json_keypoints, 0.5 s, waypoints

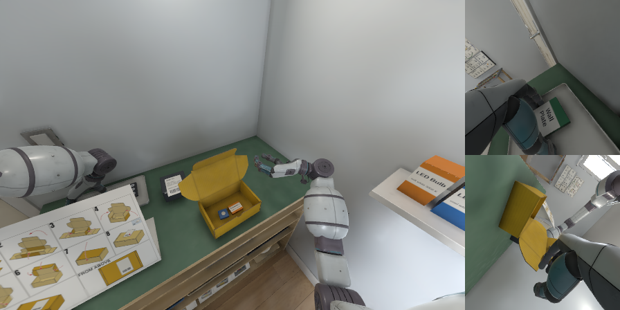R 679 -250 1062, 86 51 1, -51 86 7, 32, tips 21 31 153, 30 84 154, 6 84 154. L 685 541 904, 0 1 -100, 38 -92 -1, 91, tips 21 -3 153, 30 -114 155, 6 -115 155. Base. Camera 148 -16 1531, 77 -14 -62, -18 -98 0
{"right": {"points": [575.9, -311.4, 1060.3, 692.3, -272.2, 1060.0, 665.7, -227.6, 1063.4], "thumb": [21.4, 31.4, 153.4], "index": [29.9, 83.9, 154.3], "middle": [5.6, 83.9, 154.0]}, "left": {"points": [684.3, 539.3, 1023.7, 705.9, 490.0, 903.0, 663.5, 592.0, 904.4], "thumb": [21.1, -3.2, 153.3], "index": [30.2, -113.6, 154.8], "middle": [5.9, -114.7, 154.5]}, "base": [0.0, 0.0, 0.000]}

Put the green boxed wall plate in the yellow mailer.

{"right": {"points": [576.9, -311.6, 1060.3, 693.2, -272.3, 1060.0, 666.7, -227.9, 1063.4], "thumb": [21.4, 31.4, 153.3], "index": [29.9, 84.4, 154.4]}, "left": {"points": [685.6, 538.2, 1027.8, 703.5, 497.0, 907.1, 667.7, 583.2, 908.5], "thumb": [21.3, -15.9, 153.3], "index": [30.1, -114.6, 154.8], "middle": [5.9, -101.0, 154.5]}, "base": [-0.1, -0.2, -0.001]}
